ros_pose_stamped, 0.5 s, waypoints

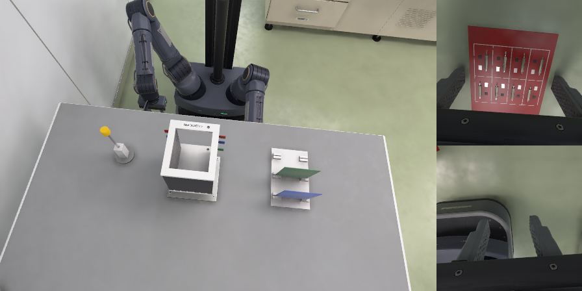R 351 -252 592, 0 0 -100, 0 -100 0, 50. L 516 153 16, 0 0 -100, -96 -27 0, 110. Base. Camera 932 41 1665, -39 0 -92, -10 99 4
right_pose: {position: {x: 0.3506, y: -0.2525, z: 0.5919}, orientation: {x: -1.000, y: -0.001, z: 0.002, w: 0.001}}
right_gripper: {position: 0.0498}
left_pose: {position: {x: 0.5162, y: 0.1532, z: 0.0160}, orientation: {x: 0.796, y: -0.605, z: -0.001, w: 0.002}}
left_gripper: {position: 0.1096}
base: {forward: 0.0000, left: 0.0000, turn_left: 0.000}

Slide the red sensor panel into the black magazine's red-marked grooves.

right_pose: {position: {x: 0.3506, y: -0.2523, z: 0.5919}, orientation: {x: -1.000, y: -0.001, z: 0.003, w: 0.001}}
left_pose: {position: {x: 0.5166, y: 0.1534, z: 0.0109}, orientation: {x: 0.796, y: -0.605, z: 0.003, w: 0.000}}
base: {forward: 0.0001, left: 0.0000, turn_left: 0.000}
